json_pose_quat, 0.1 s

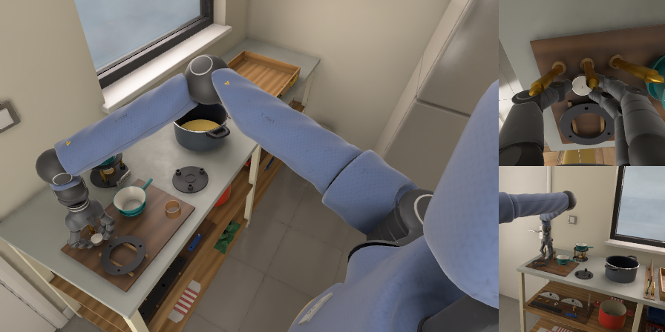R 837 17 900, 1 0 -100, -2 -100 0, 29, tips 0 -28 176, 15 25 178, -15 23 178. Base. Camera 178 181 1825, 36 -59 -72, -80 -59 8
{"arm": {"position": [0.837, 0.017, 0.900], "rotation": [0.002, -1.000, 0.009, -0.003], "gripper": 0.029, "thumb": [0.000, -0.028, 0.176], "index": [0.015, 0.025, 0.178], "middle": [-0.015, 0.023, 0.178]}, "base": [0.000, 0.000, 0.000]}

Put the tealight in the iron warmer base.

{"arm": {"position": [0.832, 0.016, 0.930], "gripper": 0.014, "thumb": [0.000, -0.022, 0.175], "index": [0.015, 0.019, 0.176], "middle": [-0.015, 0.019, 0.177]}}
